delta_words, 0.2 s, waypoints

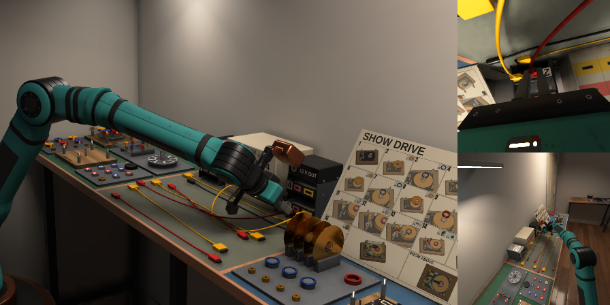R 159 526 1384, 61 65 45, -60 0 80, 13. Camera 576, 1 27 96, 100 -3 0

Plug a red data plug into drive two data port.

R right 5 away 3 tipaway 0 close 13
